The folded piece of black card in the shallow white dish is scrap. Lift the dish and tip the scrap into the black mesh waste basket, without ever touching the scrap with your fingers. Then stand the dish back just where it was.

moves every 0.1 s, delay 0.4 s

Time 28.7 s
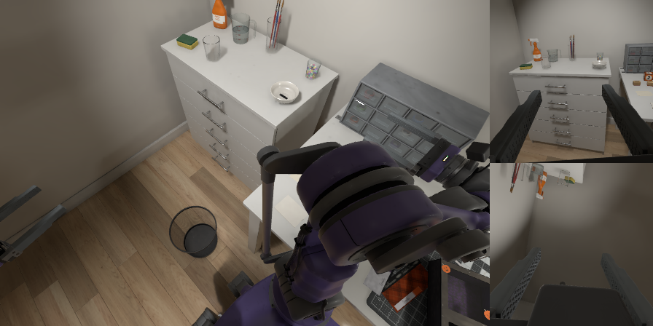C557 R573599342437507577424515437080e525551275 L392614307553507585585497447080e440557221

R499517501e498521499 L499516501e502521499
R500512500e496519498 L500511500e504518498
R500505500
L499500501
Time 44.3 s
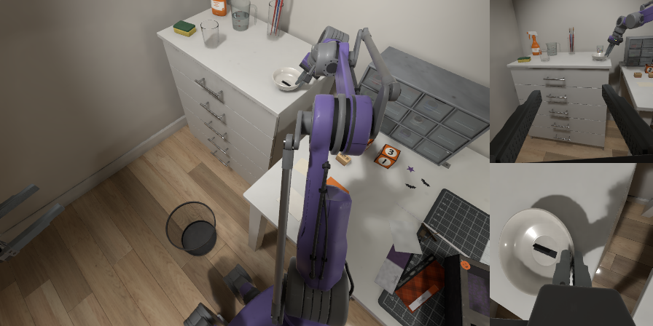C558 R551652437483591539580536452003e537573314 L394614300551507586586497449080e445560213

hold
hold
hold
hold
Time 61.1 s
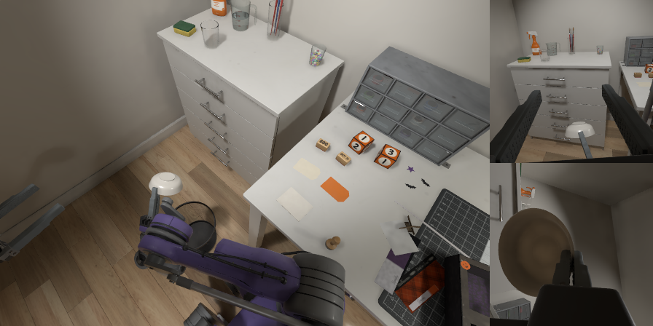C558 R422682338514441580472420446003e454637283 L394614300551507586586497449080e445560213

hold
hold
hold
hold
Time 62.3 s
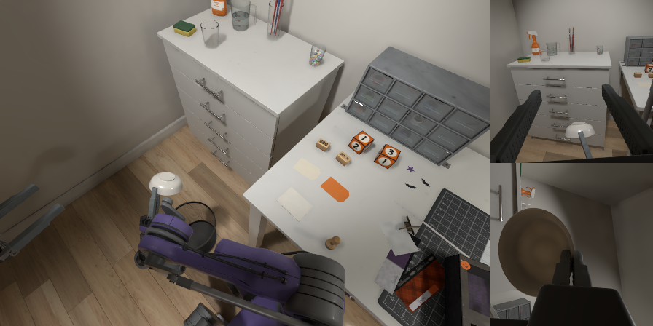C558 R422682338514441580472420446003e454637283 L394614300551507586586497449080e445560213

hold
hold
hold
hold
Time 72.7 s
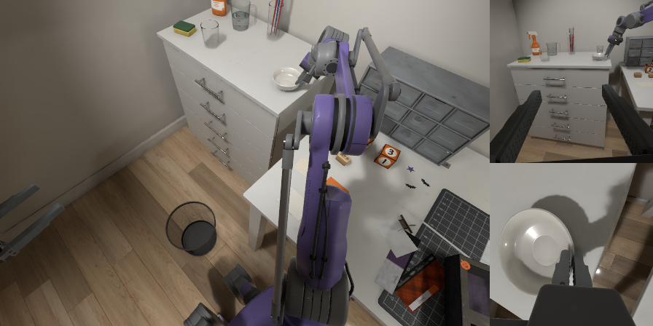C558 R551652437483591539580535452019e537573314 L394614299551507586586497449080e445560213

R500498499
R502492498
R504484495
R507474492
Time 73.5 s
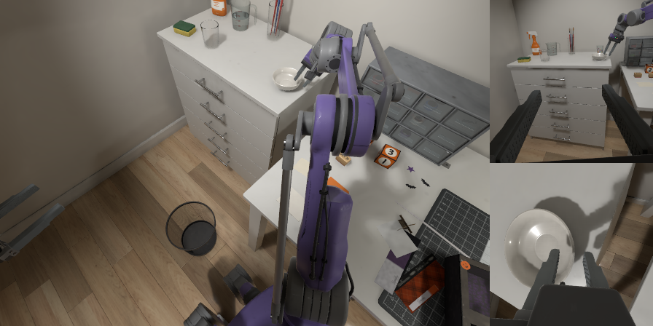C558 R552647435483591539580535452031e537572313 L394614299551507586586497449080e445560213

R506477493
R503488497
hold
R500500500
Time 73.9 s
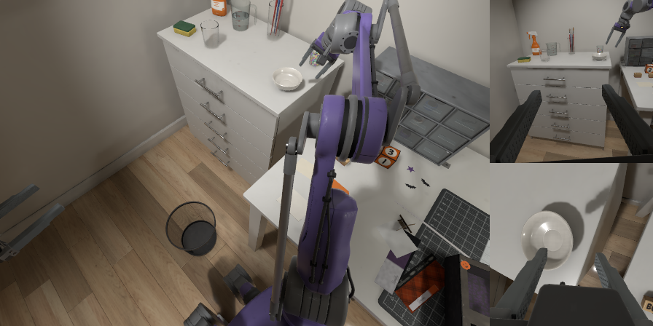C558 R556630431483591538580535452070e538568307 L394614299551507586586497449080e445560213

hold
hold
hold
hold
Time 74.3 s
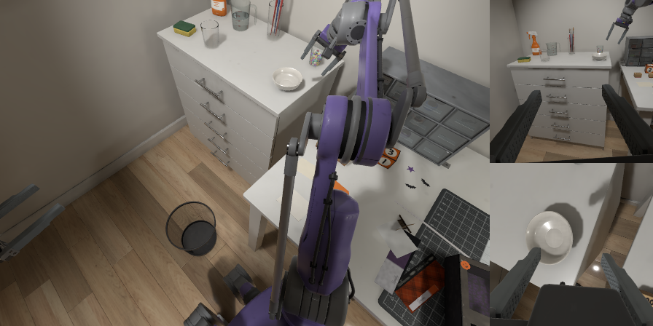C558 R557626429483591538580535452080e538567305 L394614300551507586586497449080e445560213

hold
hold
hold
hold
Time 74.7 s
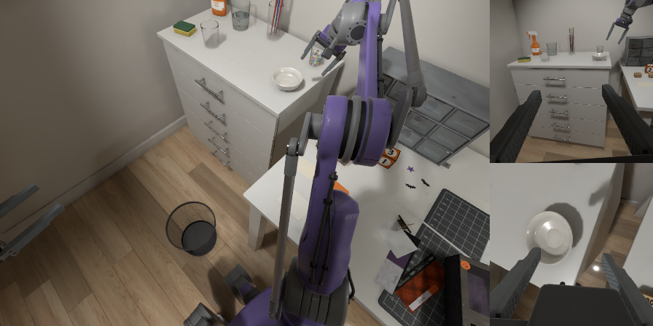C558 R557626429483591538580535452080e538567305 L394614300551507586586497449080e445560213

hold
hold
hold
hold
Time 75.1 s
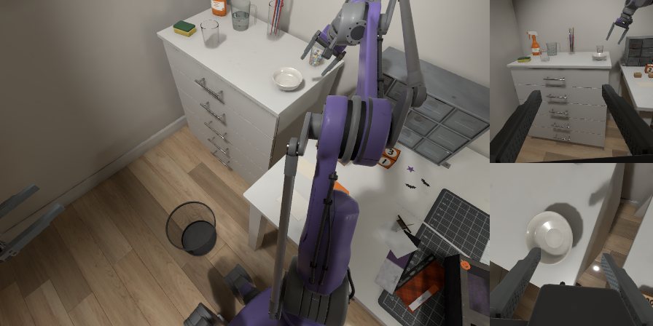C558 R557626429483591538580535452080e538567305 L394614300551507586586497449080e445560213

hold
hold
hold
hold
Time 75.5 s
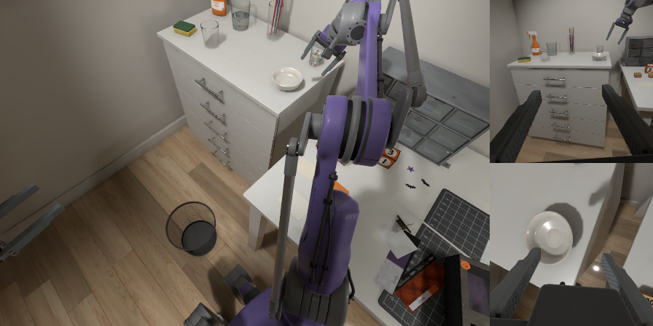C558 R557626429483591538580535452080e538567305 L394614300551507586586497449080e445560213

hold
hold
hold
hold
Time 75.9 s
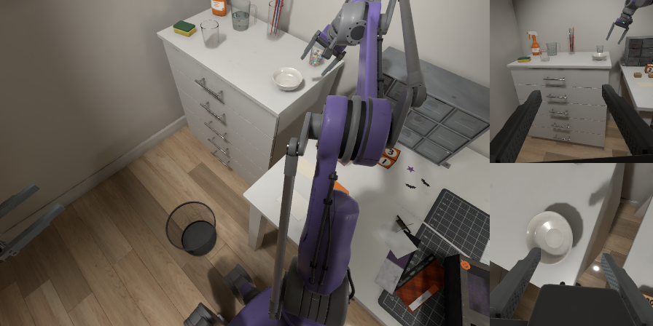C558 R557626429483591538580535452080e538567305 L394614300551507586586497449080e445560213

hold
hold
hold
hold
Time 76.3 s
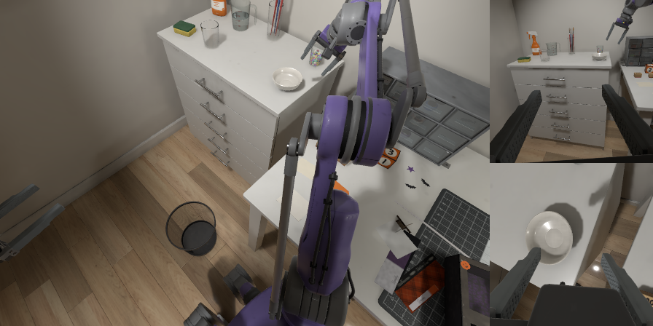C558 R557626429483591538580535452080e538567305 L394614300551507586586497449080e445560213

hold
hold
hold
hold
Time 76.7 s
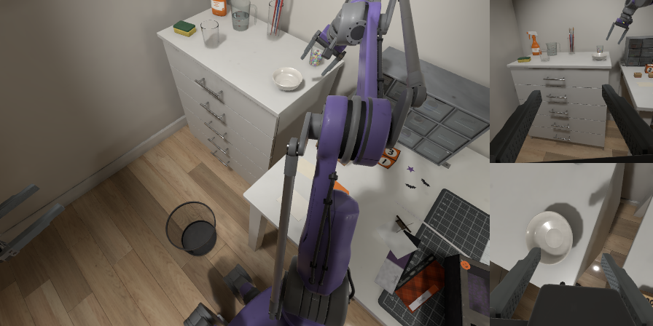C558 R557626429483591538580535452080e538567305 L394614300551507586586497449080e445560213

hold
hold
hold
hold
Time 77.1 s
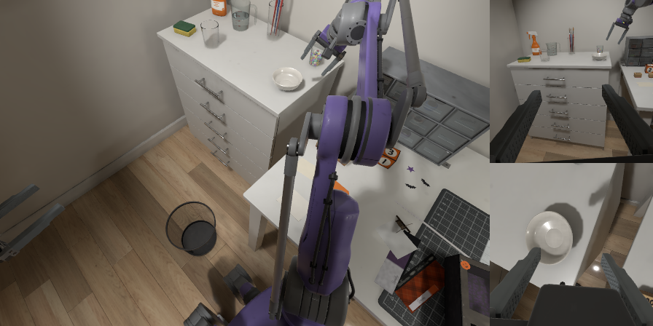C558 R557626429483591538580535452080e538567305 L394614300551507586586497449080e445560213

hold
hold
hold
hold
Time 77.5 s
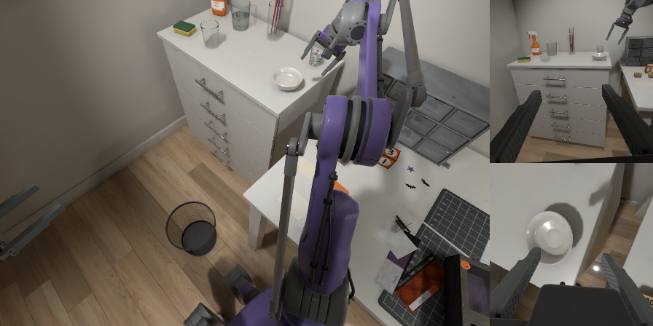C558 R557626429483591538580535452080e538567305 L394614300551507586586497449080e445560213

hold
hold
hold
hold
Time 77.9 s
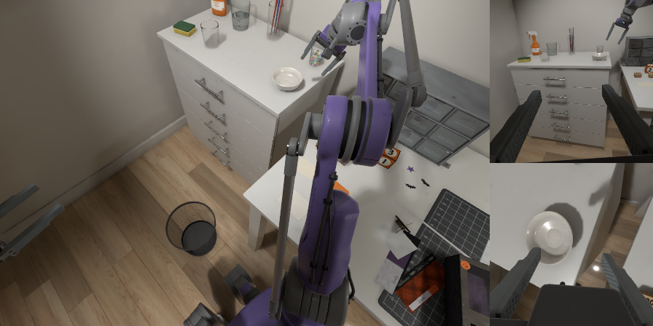C558 R557626429483591538580535452080e538567305 L394614300551507586586497449080e445560213

hold
hold
hold
hold
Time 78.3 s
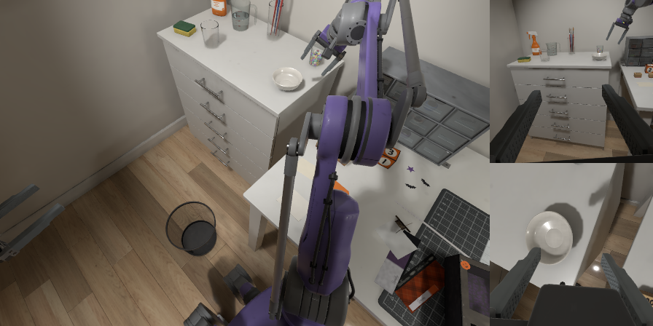C558 R557626429483591538580535452080e538567305 L394614300551507586586497449080e445560213

hold
hold
hold
hold
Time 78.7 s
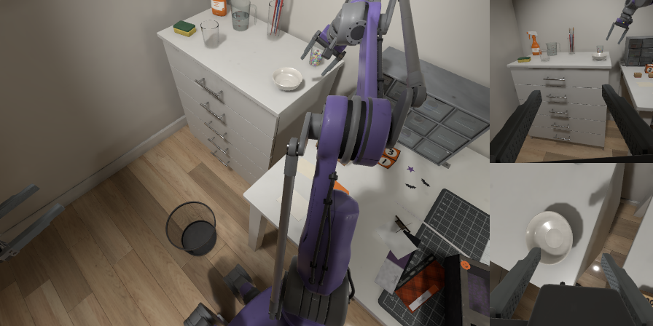C558 R557626429483591538580535452080e538567305 L394614300551507586586497449080e445560213

hold
hold
hold
hold
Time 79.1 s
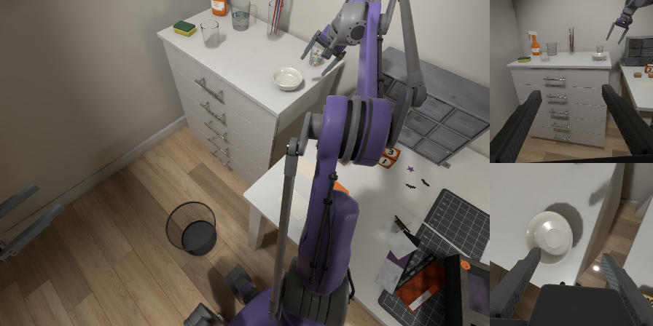C558 R557626429483591538580535452080e538567305 L394614300551507586586497449080e445560213

hold
hold
hold
hold
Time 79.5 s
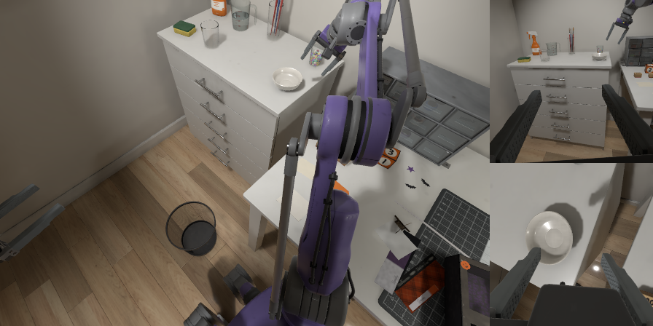C558 R557626429483591538580535452080e538567305 L394614300551507586586497449080e445560213

hold
hold
hold
hold
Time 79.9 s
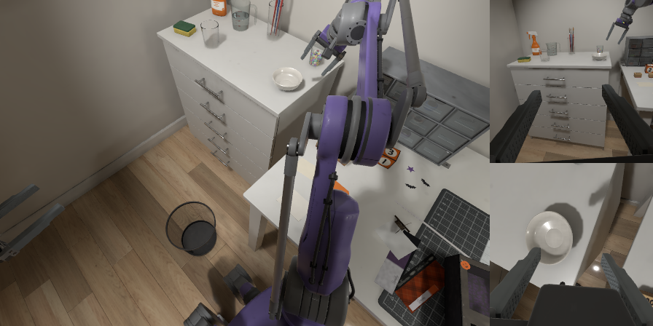C558 R557626429483591538580535452080e538567305 L394614300551507586586497449080e445560213

hold
hold
hold
hold
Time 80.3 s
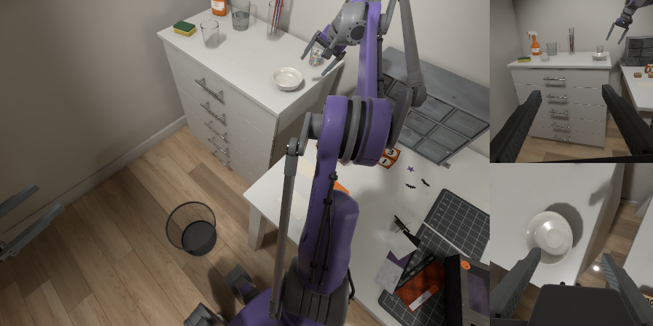C558 R557626429483591538580535452080e538567305 L394614300551507586586497449080e445560213

hold
hold
hold
hold
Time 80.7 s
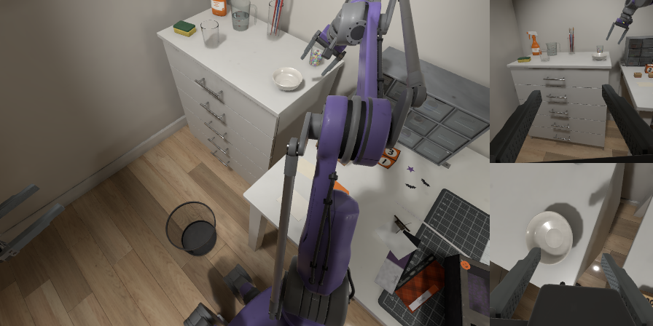C558 R557626429483591538580535452080e538567305 L394614300551507586586497449080e445560213

hold
hold
hold
hold
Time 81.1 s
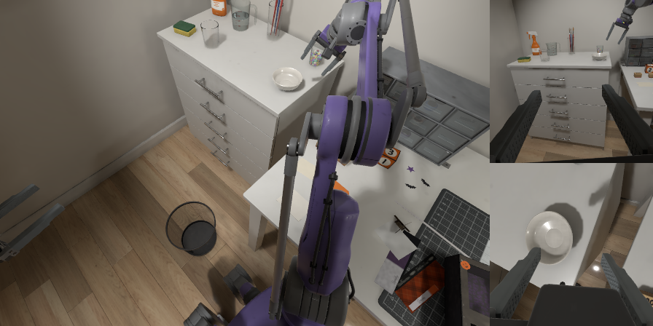C558 R557626429483591538580535452080e538567305 L394614300551507586586497449080e445560213

hold
hold
hold
hold
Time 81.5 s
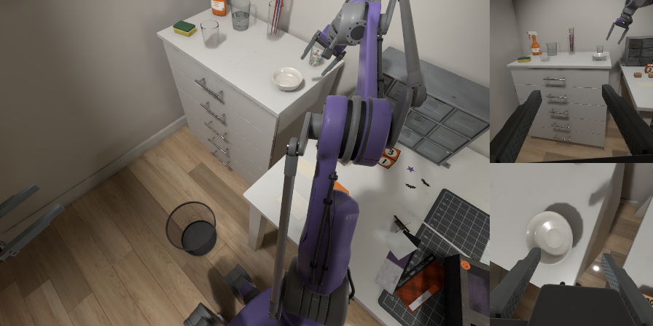C558 R557626429483591538580535452080e538567305 L394614300551507586586497449080e445560213

done
